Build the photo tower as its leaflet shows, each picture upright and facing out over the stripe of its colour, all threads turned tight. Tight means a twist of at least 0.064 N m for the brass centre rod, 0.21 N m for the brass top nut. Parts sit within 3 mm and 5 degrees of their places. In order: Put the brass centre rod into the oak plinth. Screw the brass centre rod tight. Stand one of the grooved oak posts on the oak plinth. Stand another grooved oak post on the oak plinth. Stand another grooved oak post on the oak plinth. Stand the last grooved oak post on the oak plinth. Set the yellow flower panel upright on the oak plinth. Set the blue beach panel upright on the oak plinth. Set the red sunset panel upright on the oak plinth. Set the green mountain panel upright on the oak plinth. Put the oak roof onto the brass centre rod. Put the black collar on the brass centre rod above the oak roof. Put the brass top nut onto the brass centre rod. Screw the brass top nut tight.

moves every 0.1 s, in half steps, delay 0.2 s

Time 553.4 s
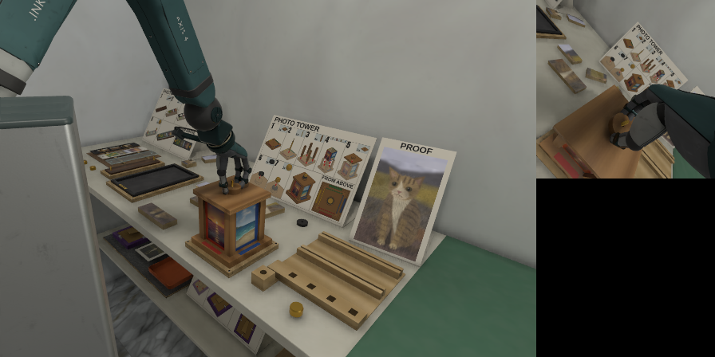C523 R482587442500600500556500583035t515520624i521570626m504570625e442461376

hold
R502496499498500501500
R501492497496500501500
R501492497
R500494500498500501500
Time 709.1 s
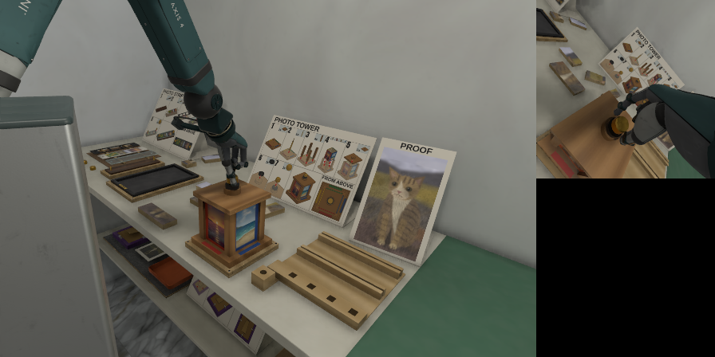C523 R482581442502600499554500584009t497529624i533563625m506544574e440458372

Rt510511499i493489497
Rt510507500i494491498
Ri495492498
hold
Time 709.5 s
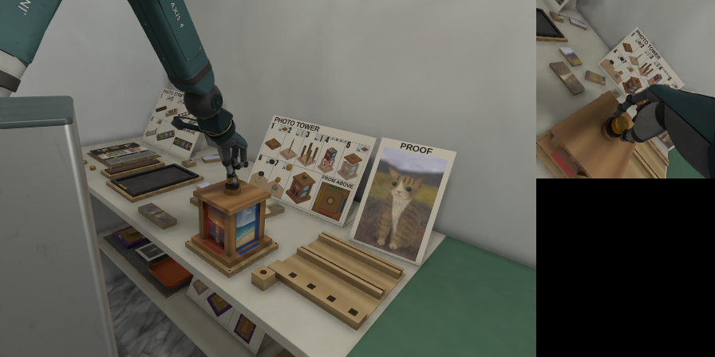C523 R482581442502600499554500584004t500533624i530559626m506544574e440458372

hold
hold
Ri495492497
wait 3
Rt507509499
Rt503503500i500496499
Rt498498500i503502500
Rt498496500i503503500
Rt502493500i499506500
Rt509491500i492508500
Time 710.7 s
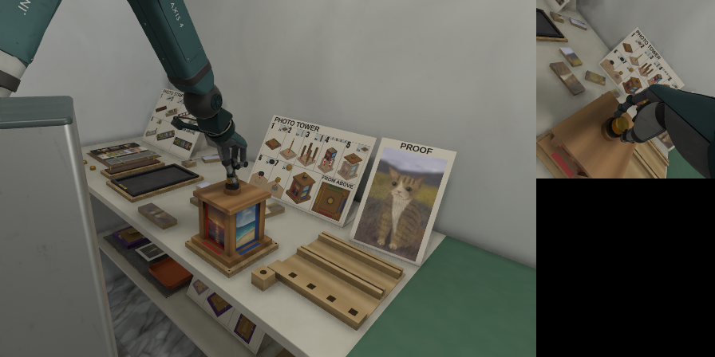C523 R482581442502600499554500584007t498530624i532562625m506544574e439458372

Rt515492500i487508500
Rt515495500i487505500
Rt499501500i500500501
Rt503500500i497501500m500500501
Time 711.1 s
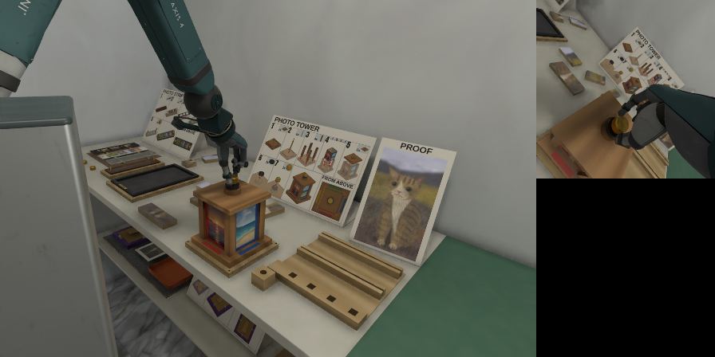C523 R482581442502600499554500584020t512523624i520570626m506544574e440458372

Ri497501500
Rt505498500i494502499
R500500500503506503500
R502500499505514509500t501499500
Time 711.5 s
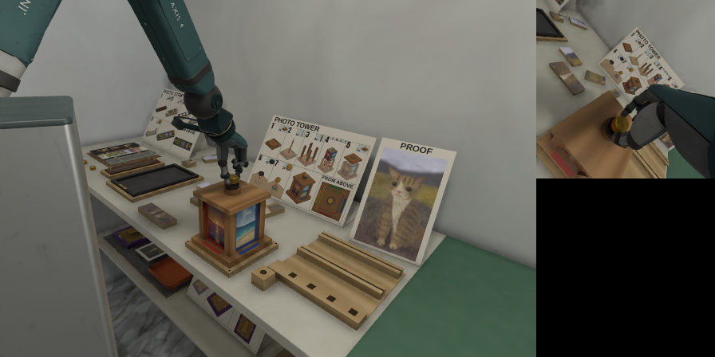C523 R482581442502600499554500584020t514523624i516571626m506544574e440458372

R503500497508520512500
R503500497511524513500
R503498497512526513500
R503500497512524513500
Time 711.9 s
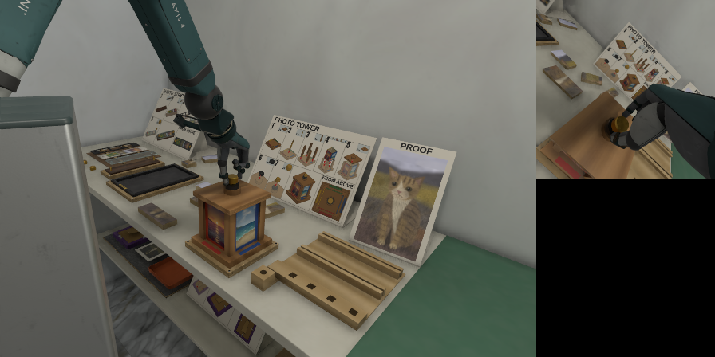C523 R482581442494600505564500577021t515522624i515572625m506544575e440458372

R501500497509520510500
R501500497506512506500
R502500499503506503500
hold
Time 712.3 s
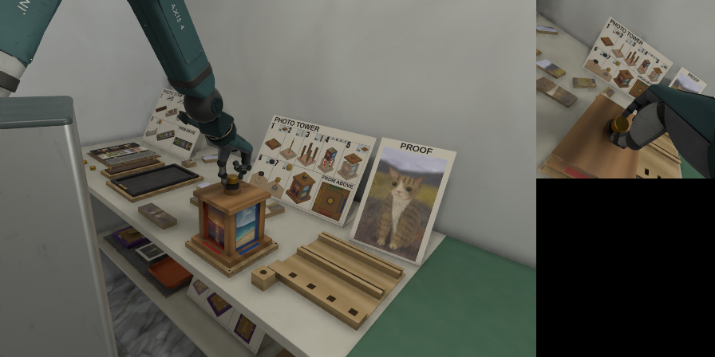C523 R482581442488598513575500566021t515522624i515572625m506544575e440458372

R500500500
hold
Rt500506500i500495500
hold
Ri500495500
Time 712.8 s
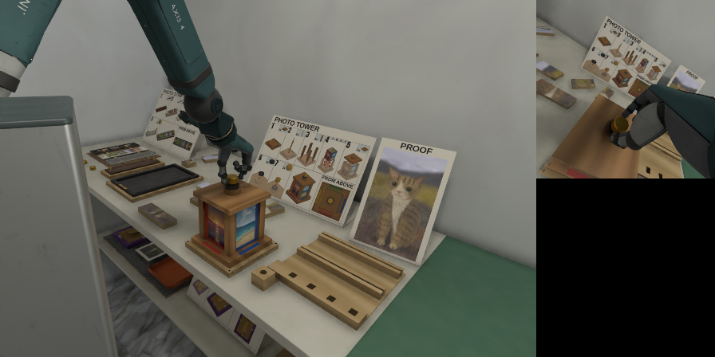C523 R482581442488598513575500566020t515523624i515571625m506544575e440458372

Rt500500499i500495500
Rt500499500i500495500
Rt500501500i500499500
Rt501507499i501496499m500500499
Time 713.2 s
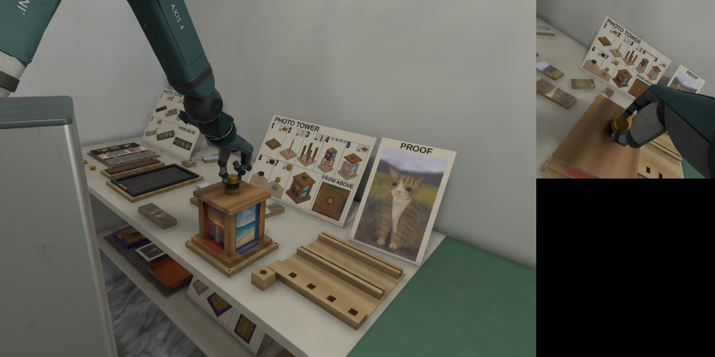C523 R482581442488598513575500566015t515525624i515566626m506544575e440458372

Rt501511498i501493498m500500497
Rt501513497i501490497
Rt501511497m500500497
Rt501512497i502490497m500500497
Rm500500497
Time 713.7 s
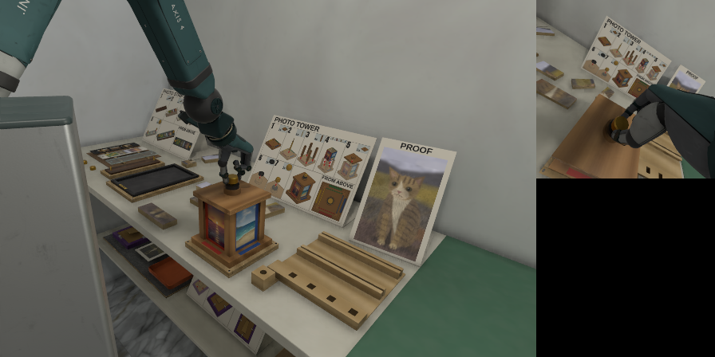C523 R482581442488598513575500566013t515527624i515565625m507544570e440458372

Rm500500497
hold
Rm500500497
hold
Rm500500497
hold
Rm500500497
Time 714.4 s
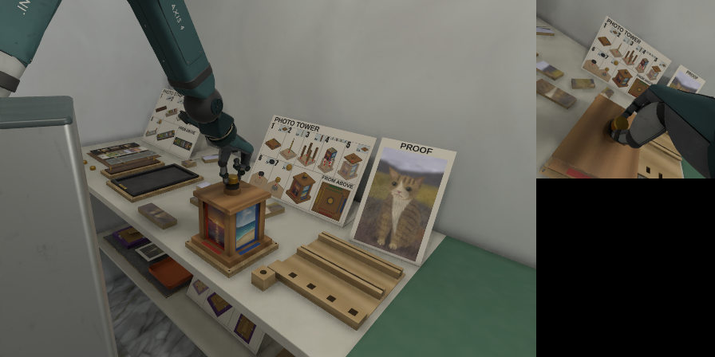C523 R482581442488598513575500566013t515527624i516565625m507544565e440458372

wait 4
Rt501505499i501495499m500500501
Rt500496500i500504500m500500502
Rt498495500i502505500m500500503
Rt492498500i507503500m500500503
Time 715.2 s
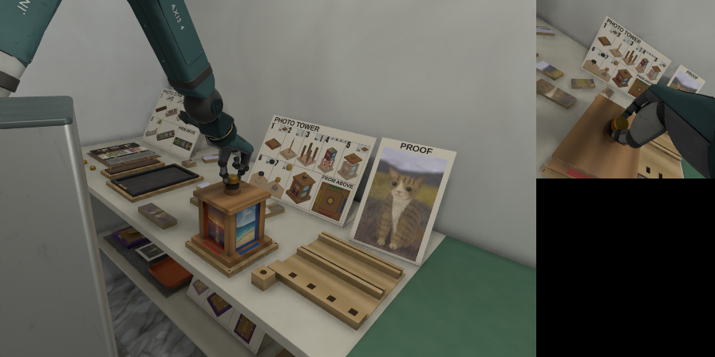C523 R483581442488598513575500566014t516526624i516565625m507544564e440458372

Rt487503500i513498500m500500503
Rt485507500i515493500
Rt490508500i510492500m500500502
Rt498509500i502491499
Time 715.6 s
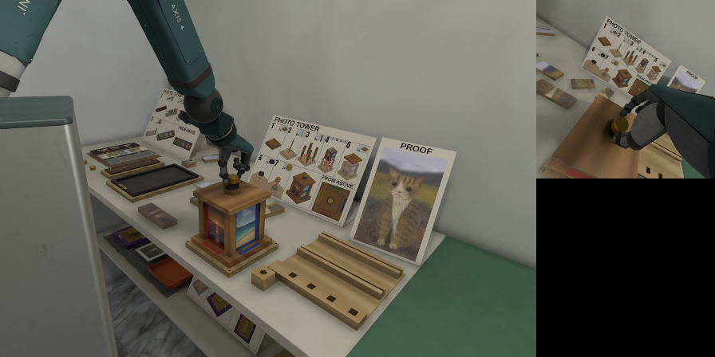C523 R482581442488598513575500566016t506524624i526567625m507544567e440458372

Rt506511500i495489498
Rt509512499i492488497m500500501
Rt510507499i494491497
Rt510507499i494492497
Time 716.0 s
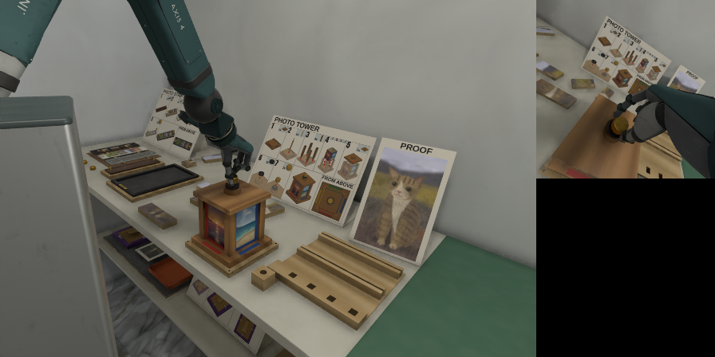C523 R482581442488598513575500566003t501533625i530558625m507544569e440458372

Rt511506499i494492497
Rt512507498i493493496
Rt513507498i492493496
Rt514507498i492492496m500500501
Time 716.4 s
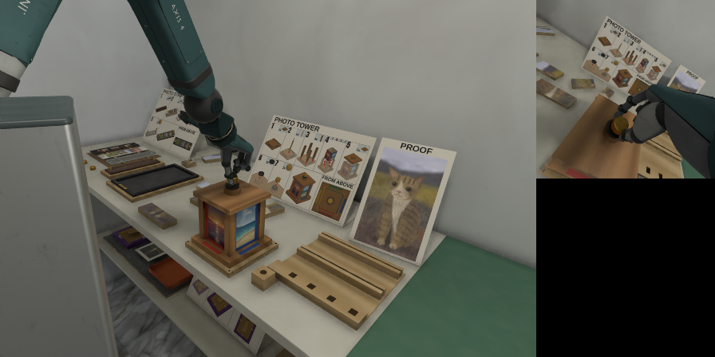C523 R482581442488598513575500566005t502532624i528559626m507544569e440458372

Rt515508498i493491497
Rt515509498i494490497
Rt516510498
Rt511498501i496502500
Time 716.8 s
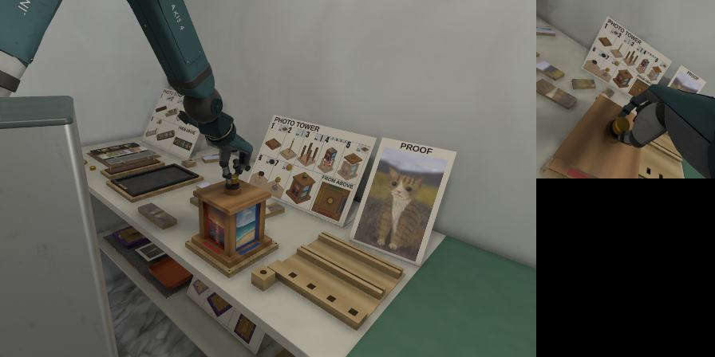C523 R482581443488598513575500566010t504529623i520563625m507544570e440458372

Rt510495501i498504500
Rt508496500i499505499
Rt498497499i504502499
Rt489501500i511499500
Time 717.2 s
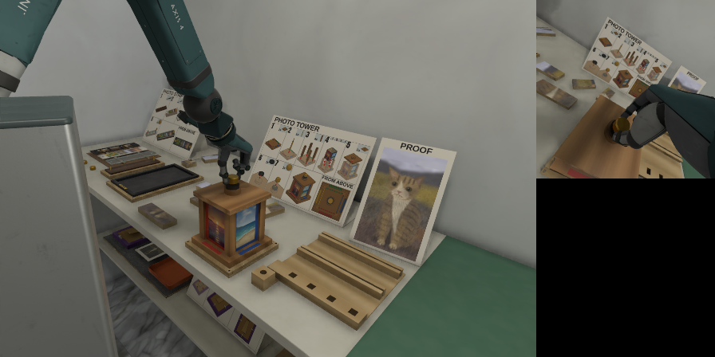C523 R482581442488598513575500566018t516524625i515568626m507544570e440458372

Rt483506500i515494500
Rt485508500i514492500
Rt493509500i506491500
Rt503511500i498490499
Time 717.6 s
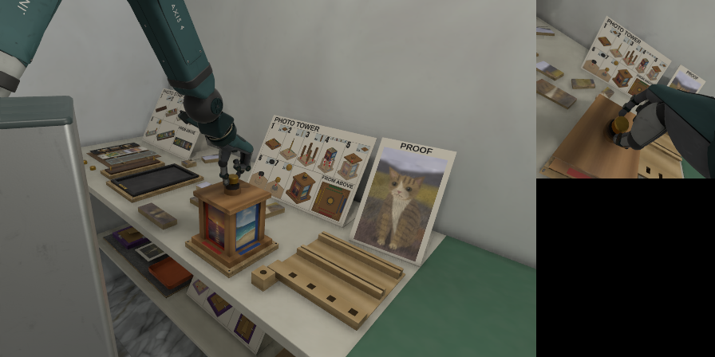C523 R482581442488598513575500566015t503525625i528565625m507544570e440458372

Rt509512499i493488497
Rt511508500i493490497
Ri494491497
Rt511507499i494491497
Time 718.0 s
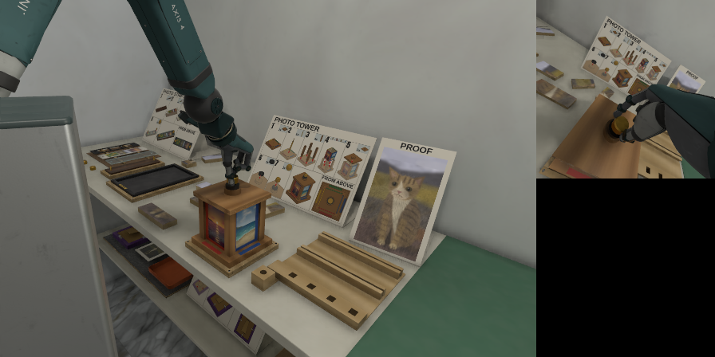C523 R482581442488598513575500566005t501532625i530559626m507544570e440458372

Rt511507498i493492496
Rt512508498i492492496
Rt513508497i492492496
Rt513509497i492491496
Rt514510497
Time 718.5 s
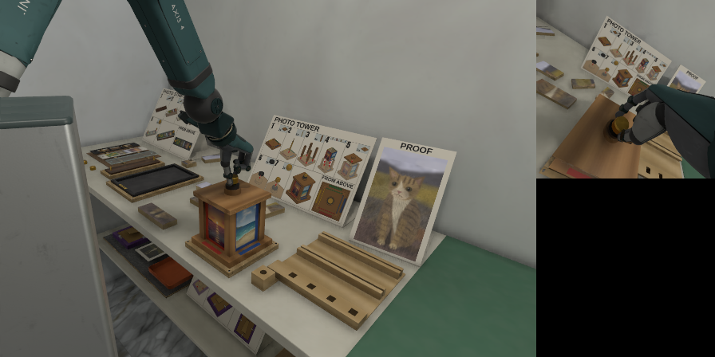C523 R482581442488598513575500566008t504530624i525562625m507544570e440458372

Ri496489496
Rt510511498i498489497
Rt509506499i498495498
Rt510498500i498502500
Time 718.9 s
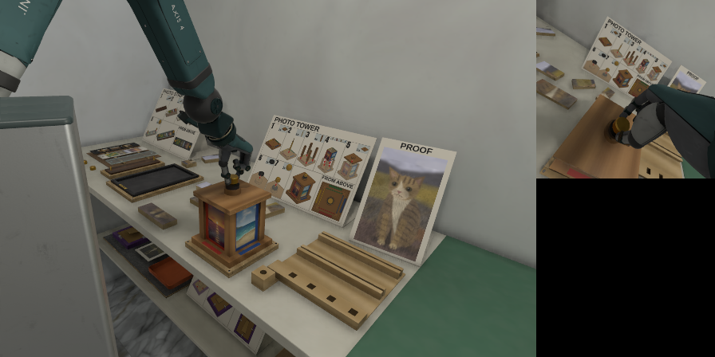C523 R482581443488598513575500566012t507528624i517564625m507544570e440458372

Rt510495501i498505500
Rt507496500
Rt501497500
Ri501501500
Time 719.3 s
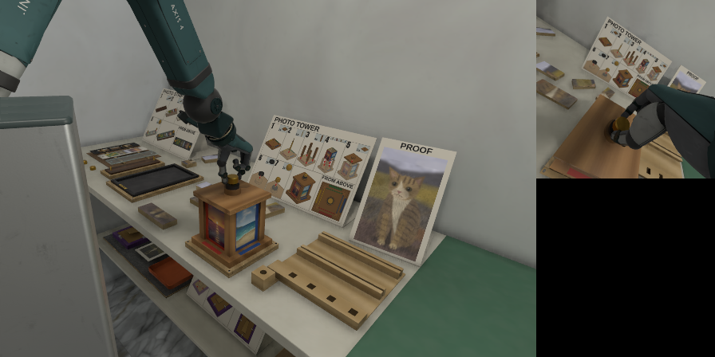C523 R482581442488598513575500566019t517523624i515569625m507544570e440458372

Rt499499500
Rt500501500i499500500
Rt499501500i499501500m500500503
Rm500499504
Rt499499500i500503500
R500498500t499493500i500507500
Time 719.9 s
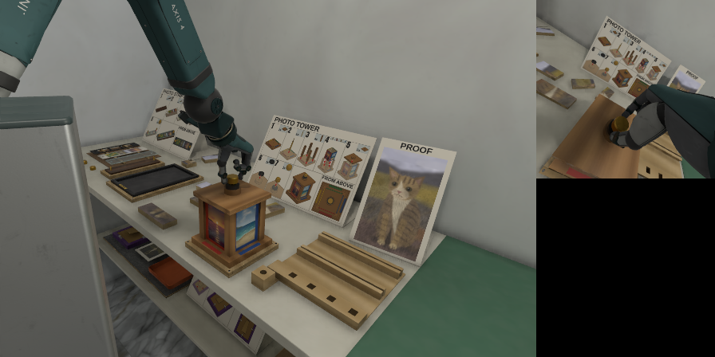C523 R482581442488598513575500566019t516523624i515571626m507543573e440458372

R500494500t499498500i500502500
R500484500t500488500i500512500
R500472500t500489500
R499452498i500509500
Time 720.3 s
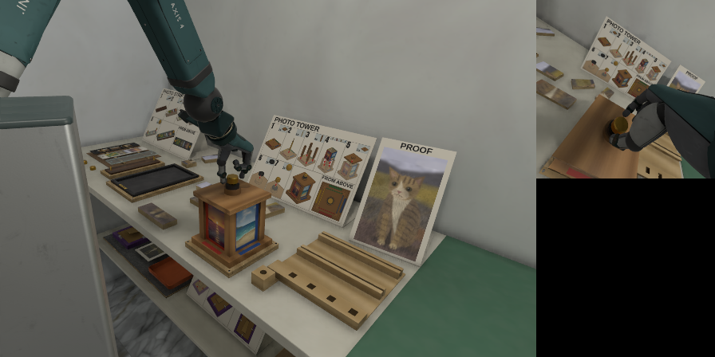C523 R483580442488598513575500566027t515518624i515576626m507543574e440457371

R497432497501498497500
R489420487503494491500
R481420474507488481500
R475426468511484475500
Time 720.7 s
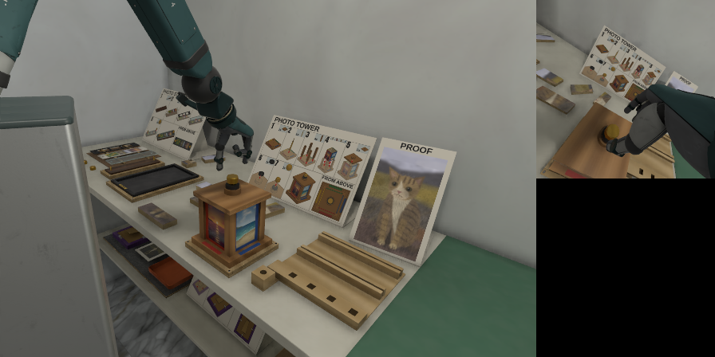C523 R482567441490598515574497567041t515508624i515585626m507543574e433452361

R475434466512482471500
R474438464510482472500
R475442466510484472500
R478452471509488476500
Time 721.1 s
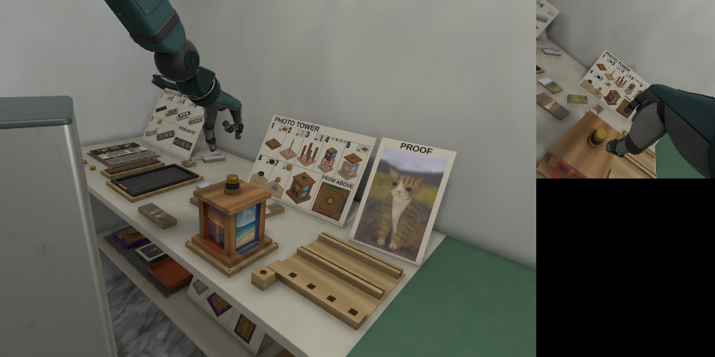C523 R477552434508597522562478575041t515508624i515585626m507543574e422448345

R483464478505490482500
R490480488503494489500
hold
hold
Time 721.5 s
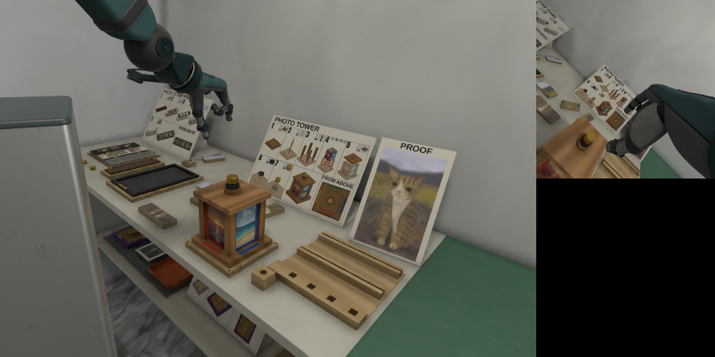C523 R474544429520594528553465578041t515508624i515585626m507543574e414447334

hold
hold
R500498500
hold
hold
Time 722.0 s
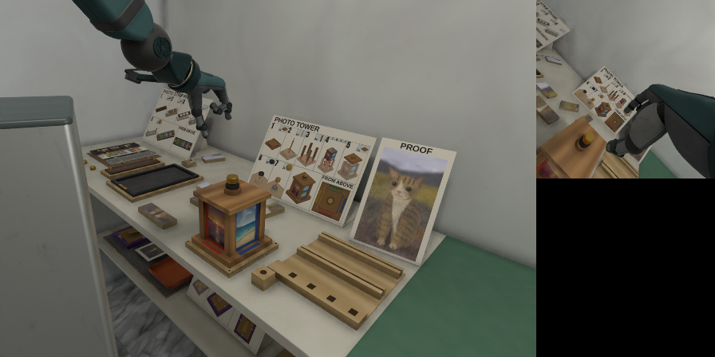C523 R474544429520594528553465578041t515508624i515585626m507543574e414447334

hold
hold
hold
hold
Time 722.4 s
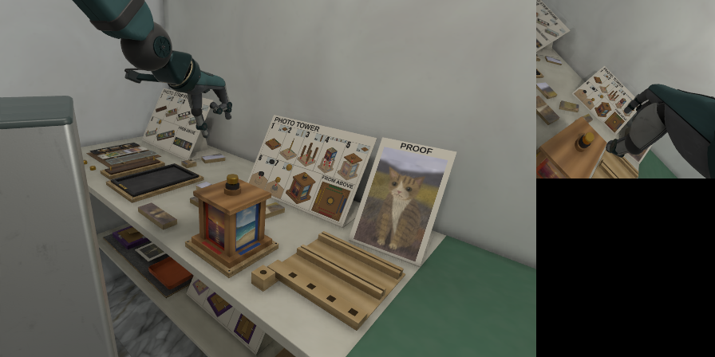C523 R474544429520594528553465578041t515508624i515585626m507543574e414447334

hold
hold
hold
hold
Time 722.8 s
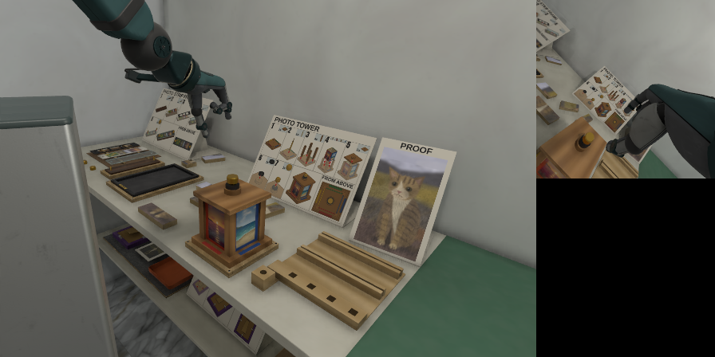C523 R474544429520594528553466578041t515508624i515585626m507543574e414447334

done
